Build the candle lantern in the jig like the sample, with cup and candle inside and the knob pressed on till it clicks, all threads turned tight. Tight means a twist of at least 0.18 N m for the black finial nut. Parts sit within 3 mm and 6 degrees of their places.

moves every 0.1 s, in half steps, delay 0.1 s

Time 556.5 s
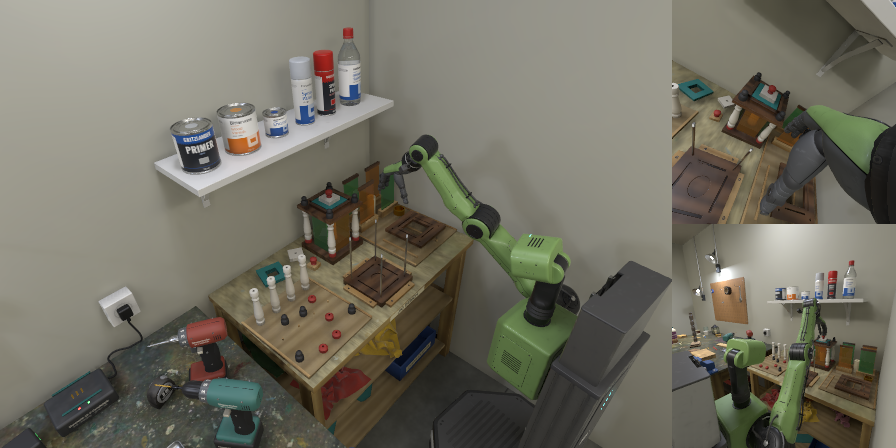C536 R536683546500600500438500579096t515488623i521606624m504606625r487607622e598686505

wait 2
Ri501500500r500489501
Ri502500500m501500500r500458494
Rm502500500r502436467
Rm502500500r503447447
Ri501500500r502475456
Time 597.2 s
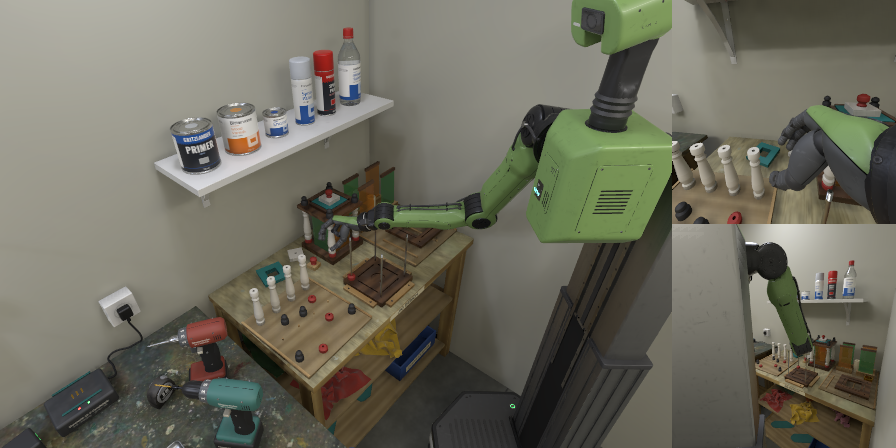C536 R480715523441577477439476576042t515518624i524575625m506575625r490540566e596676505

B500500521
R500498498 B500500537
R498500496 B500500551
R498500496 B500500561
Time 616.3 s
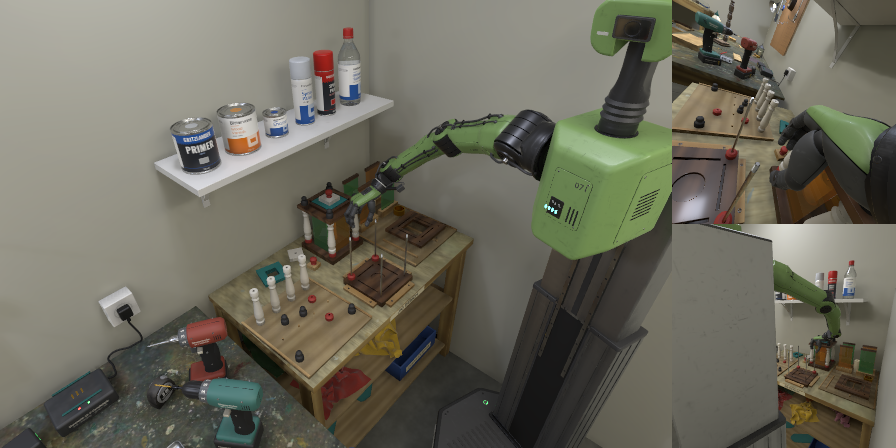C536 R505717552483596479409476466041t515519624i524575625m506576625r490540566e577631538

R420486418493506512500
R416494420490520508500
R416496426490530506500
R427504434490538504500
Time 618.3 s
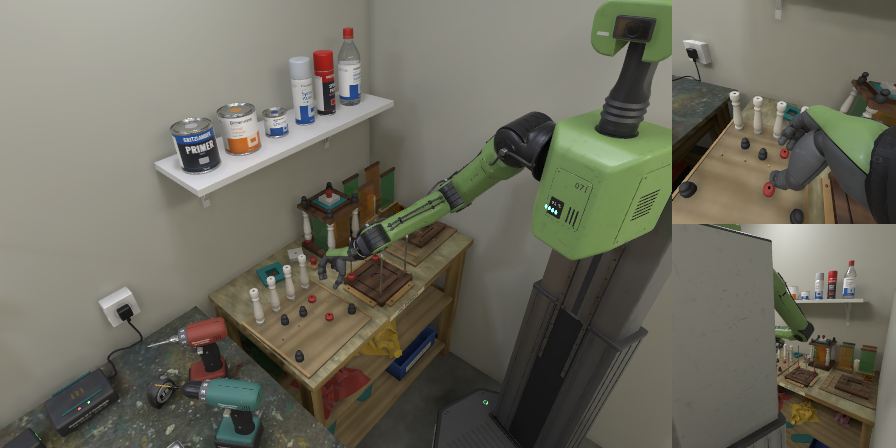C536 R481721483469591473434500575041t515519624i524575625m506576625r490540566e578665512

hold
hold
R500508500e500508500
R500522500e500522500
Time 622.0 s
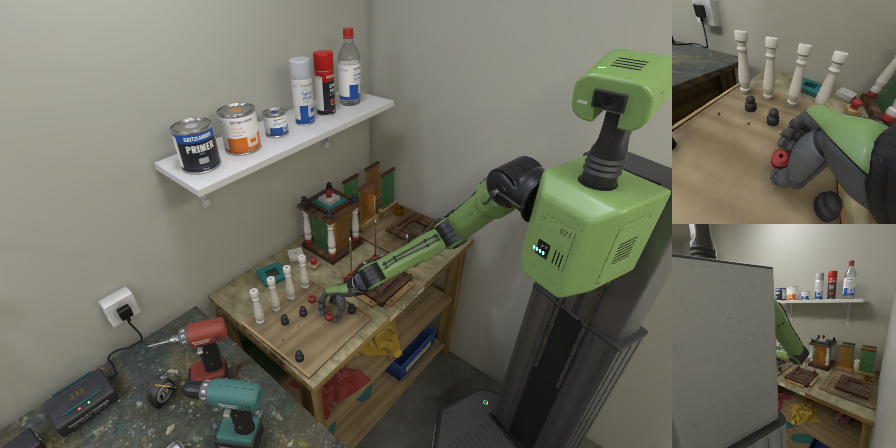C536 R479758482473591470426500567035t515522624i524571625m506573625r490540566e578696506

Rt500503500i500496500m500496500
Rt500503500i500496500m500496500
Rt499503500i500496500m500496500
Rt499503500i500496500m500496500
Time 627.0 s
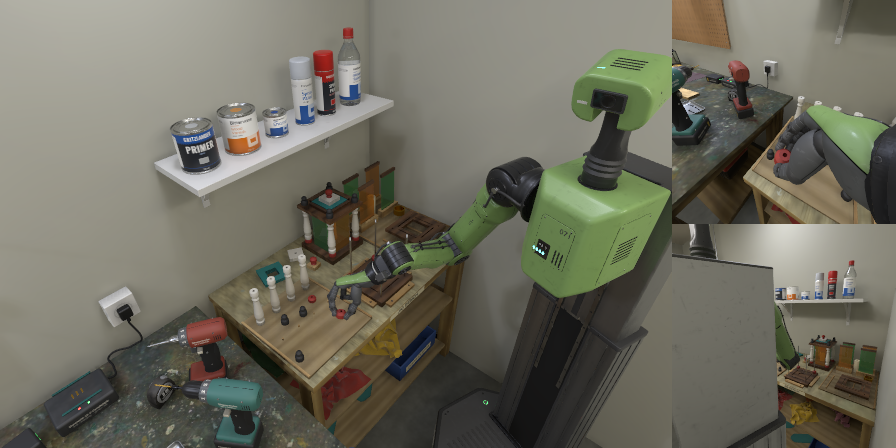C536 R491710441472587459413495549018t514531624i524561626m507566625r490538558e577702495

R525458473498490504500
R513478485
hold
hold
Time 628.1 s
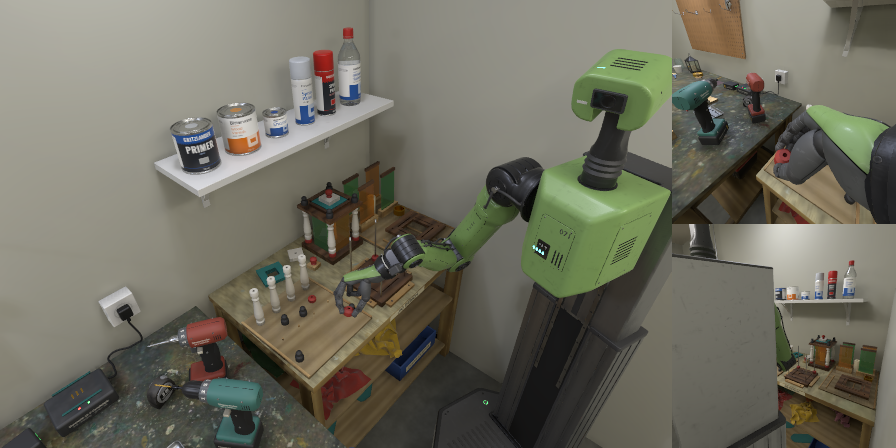C536 R496703436472586457410493544018t514531624i524561626m507566625r490538558e577704490

B500500497
B500500487
B500500472
B500500456
R502500502 B500500444
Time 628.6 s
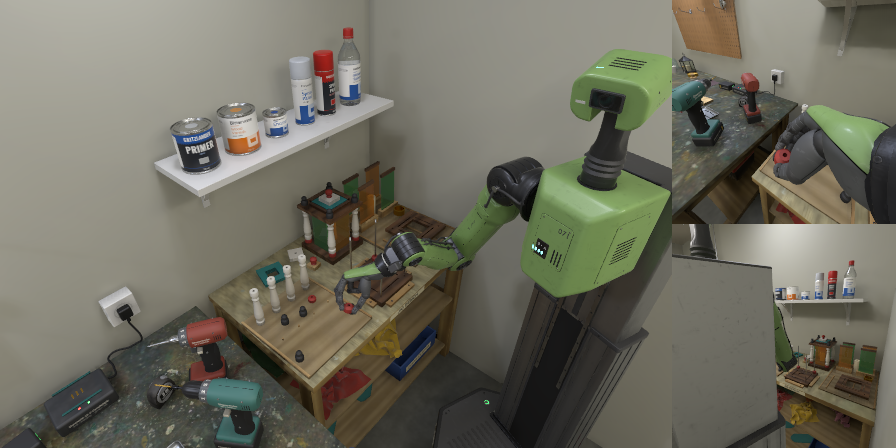C536 R496703443470586459413493549018t514531624i524561626m507566625r490538558e581704494

R502500502 B500500435
B500500429
B500500425
R500498502 B500500425
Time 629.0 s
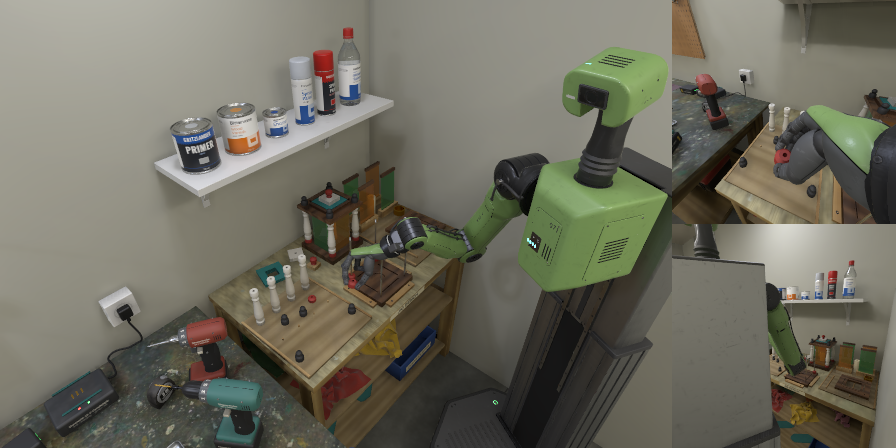C536 R501703469463586465424493565018t514531624i524561626m507566625r490538558e595704503

B500500429
B500500436
R500500498 B500500446
B500500458
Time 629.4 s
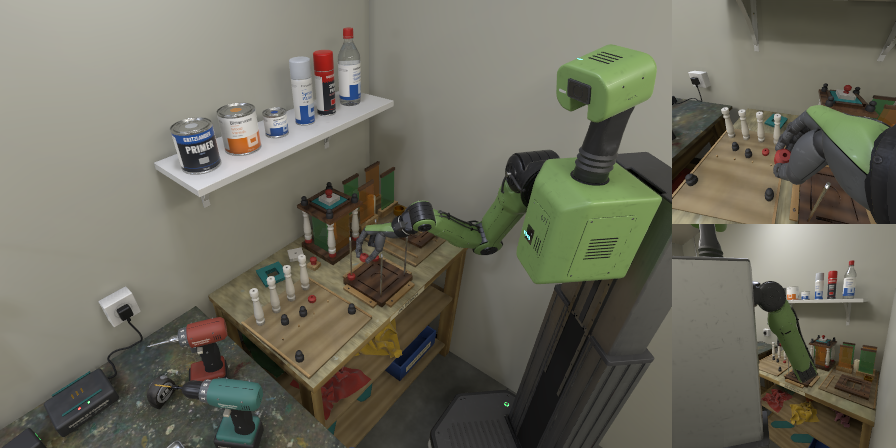C536 R510703492457586473437493577018t514531624i524561626m507566625r490538558e606703508

B500500472
B500500486
R498500498
hold
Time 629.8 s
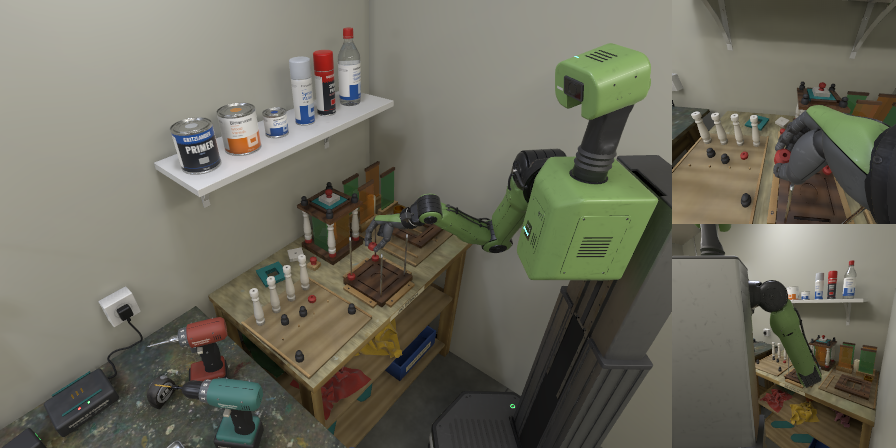C536 R516703503454586477444493583018t514531624i524561626m507566625r490538558e613704509

hold
hold
hold
R512502497502498496500
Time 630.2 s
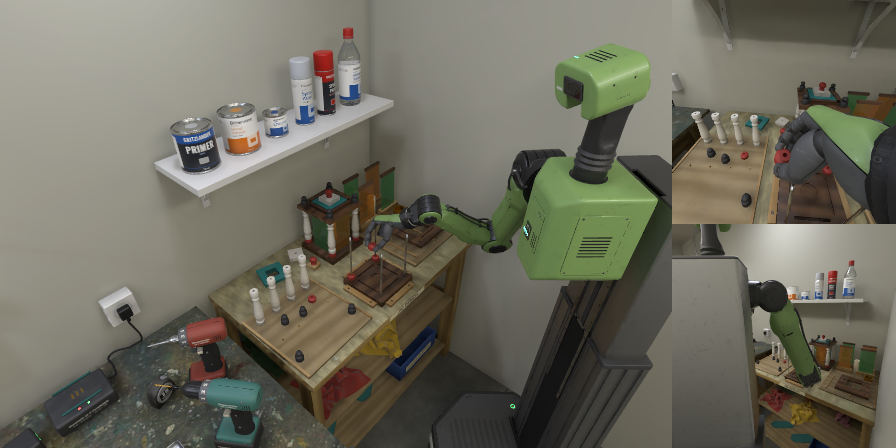C536 R516703502455586476444493583018t514531624i524561626m507566625r490538558e613704509

R524504495505496490500
R532506494507496488500
R532508494505496488500
R520506497504496492500
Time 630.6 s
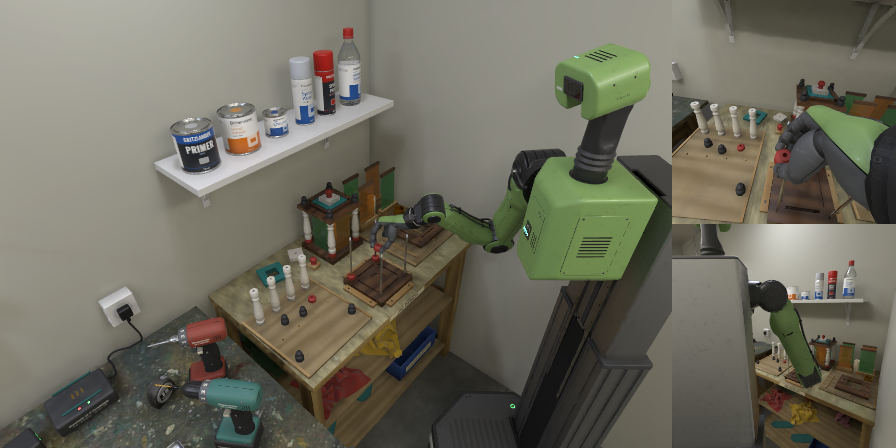C536 R521704502461590479442494581018t514531624i524561626m507566625r490538558e614704509

hold
hold
hold
hold
R500506498504494500500
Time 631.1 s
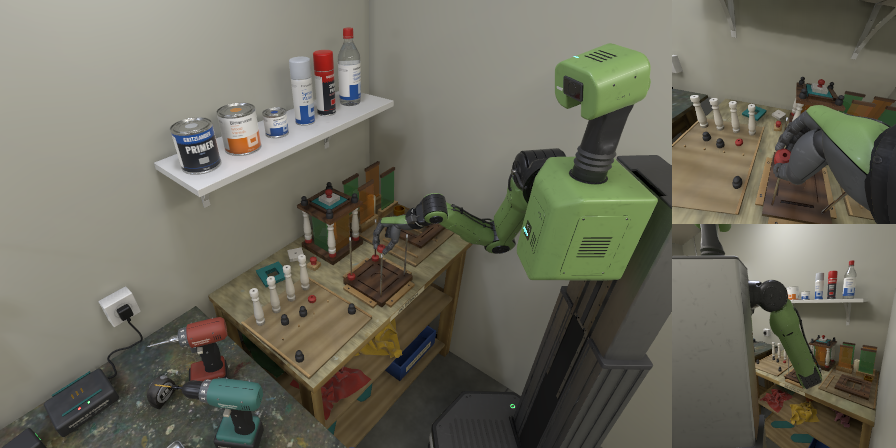C536 R523705501463591479441494580018t514531624i524561626m507566625r490538558e615704509

R500510498508490500500
R500510500506492500500
R500508500
R500506500
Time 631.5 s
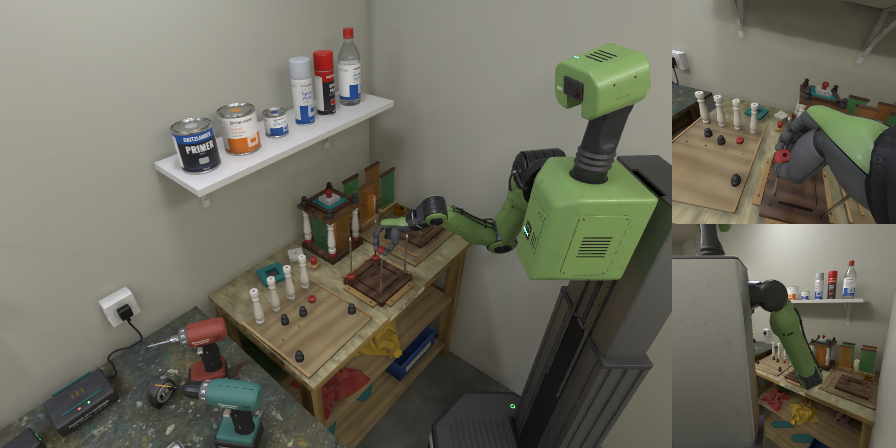C536 R523707501465592481436492577018t514531624i524561626m507566625r490538558e617704509

R500506498
R500506498500500500500
R500506500
R500508500
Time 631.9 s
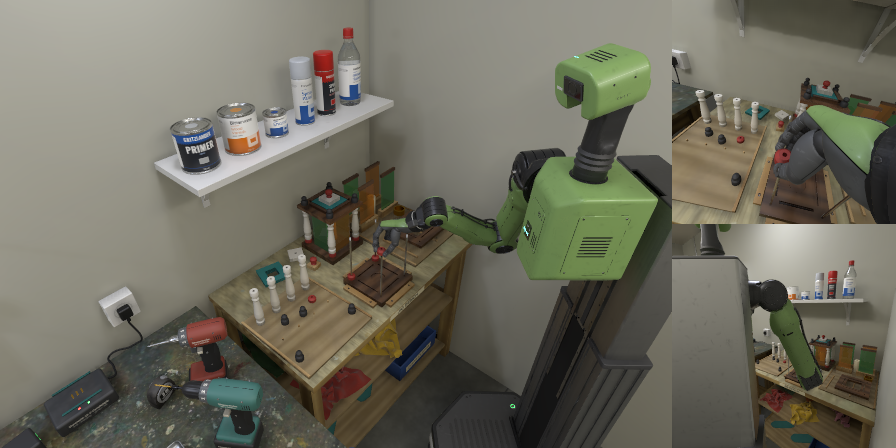C536 R523707501465591480436492577018t514531624i524562626m507566625r490538558e618704509

R500508500
R500508500500500498500
hold
hold
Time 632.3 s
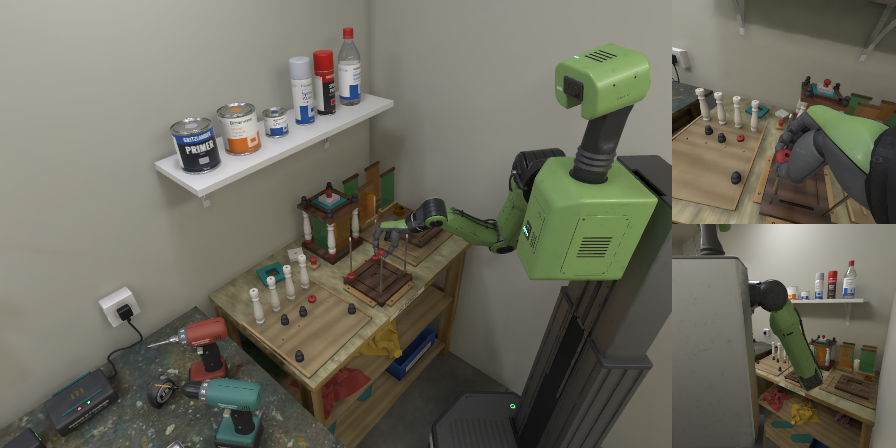C536 R523709501465592480436492576017t514531624i524560625m507567625r490538558e618704509

R500512500500498500500
R500528500500496500500m500496499
R500550500500492500500
R502568502500490500500
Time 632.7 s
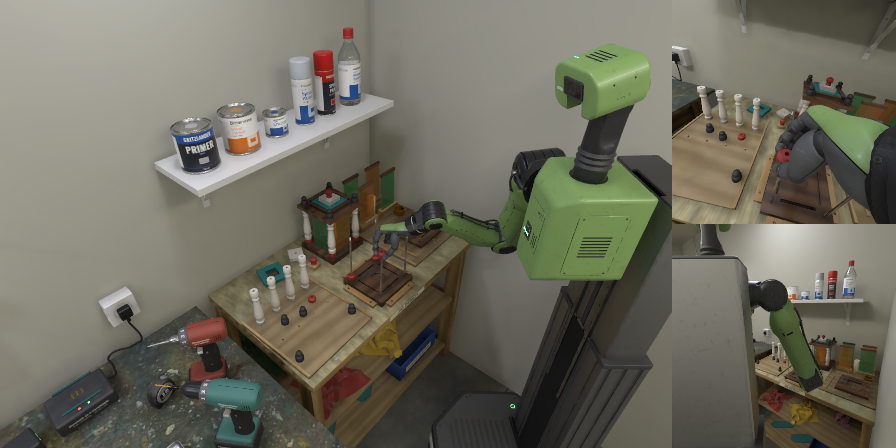C536 R523712501465592480434492575017t516532624i524560625m507567625r490538558e620704508

R502582502500490500500
R502584502500490500500
R502586502500490500500
R500588500500490500500
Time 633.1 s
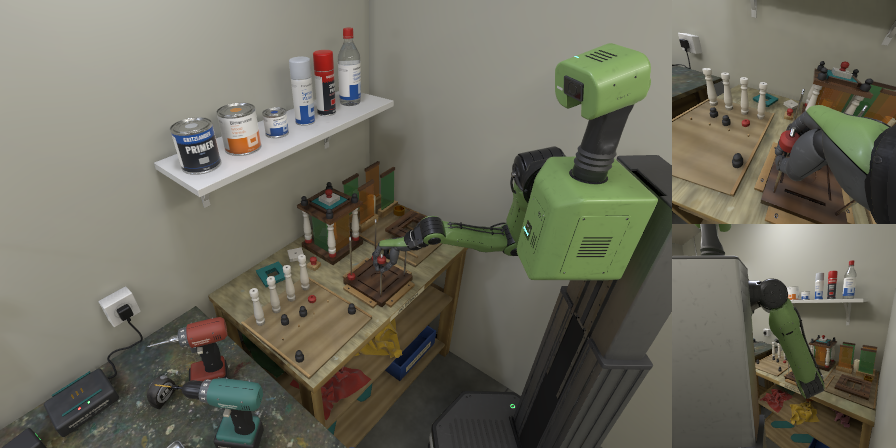C536 R523729501467592477429492570002t516542621i523555624m507563624r490538558e628704506

R498588500500492500500
R500584502500492500500
R500572502500494502500
R500560502500496500500
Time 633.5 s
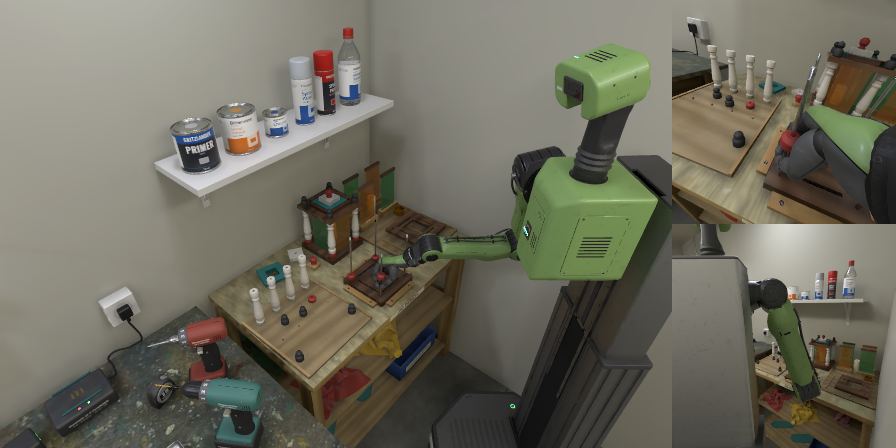C536 R523747501469592475425492565002t516542621i523555624m507563624r490538558e631705502

R500542500500498500500
R500528500500498500500
R500514502
hold
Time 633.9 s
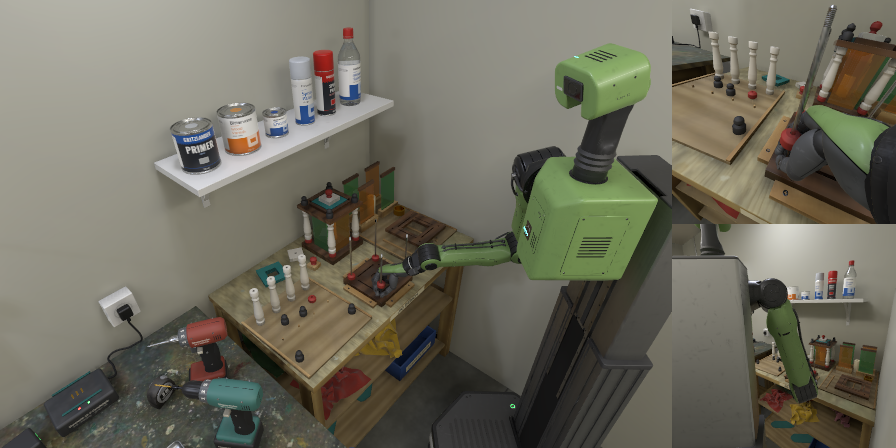C536 R523755501469592475424492564002t516542621i523555624m507563624r490538558e631706499

hold
hold
Rt498484504i501511502m500503501r500501506
Rt498474504i501517502m500509501
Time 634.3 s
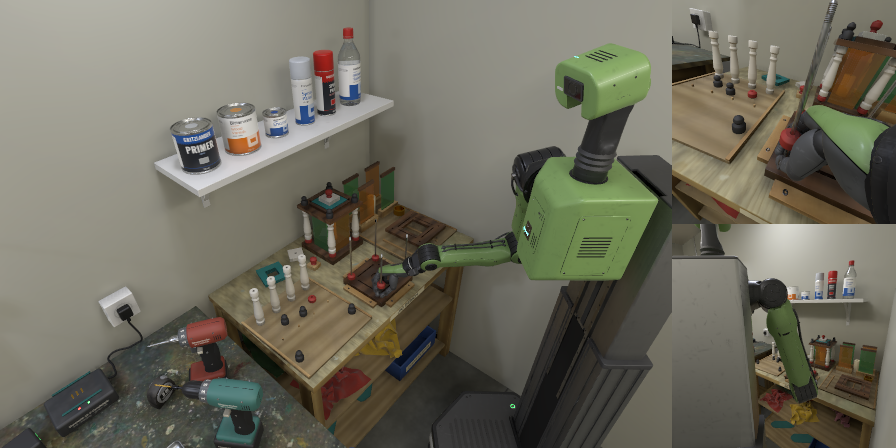C536 R523755501469592475424492564005t516540622i523556624m507563624r490538559e631706499

R500500500t499475503
Rt500489500i500509500r500502503
Rt500500499
Rt500504500
